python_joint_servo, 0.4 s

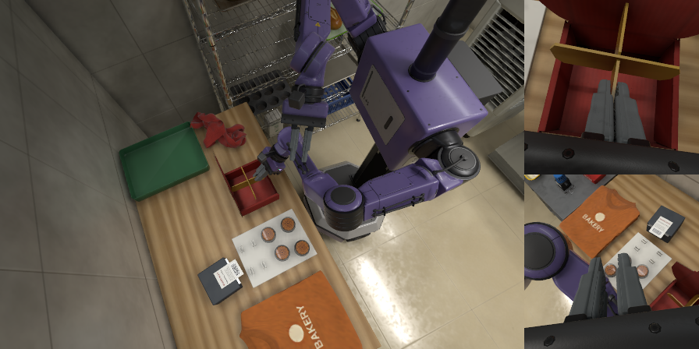R joints 148 17 69 99 127 45 -4, 436 137 513, 32 65 -69, 89 -45 -1, 16. L joints 93 9 63 99 19 93 84, 530 -3 121, 66 14 -74, 15 -99 -5, 6. Torso joints 828. Base. Camera 555 398 1083, -4 -39 -92, -96 27 -7
right.servo_j([2.583, 0.295, 1.208, 1.721, 2.214, 0.793, -0.063])
right.gripper.move(0.016)
left.servo_j([1.620, 0.161, 1.106, 1.726, 0.325, 1.626, 1.462])
left.gripper.move(0.006)
torso.move(0.828)
base.move(0.000, 0.000, 0.000)

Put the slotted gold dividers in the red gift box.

right.servo_j([2.582, 0.294, 1.208, 1.720, 2.214, 0.793, -0.063])
left.servo_j([1.573, 0.192, 1.127, 1.729, 0.316, 1.577, 1.507])
left.gripper.move(0.000)
